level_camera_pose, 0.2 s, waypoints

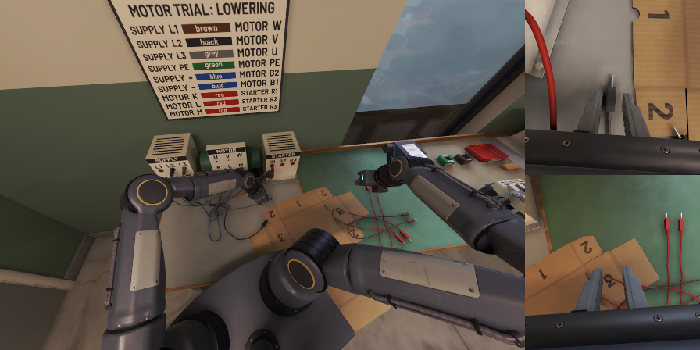R 376 533 386, 2 89 47, 100 0 -4, 24. L 24 715 428, 44 88 15, 33 0 -95, 24. Base. Head -31 52. Camera 748, 0 78 62, 100 0 0
R594633346502589547600500496024 L506679357544588515533500405024 B500500500 E500500

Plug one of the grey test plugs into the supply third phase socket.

R594633347502589546600500497024 L507684357545588515532500405021 E502499
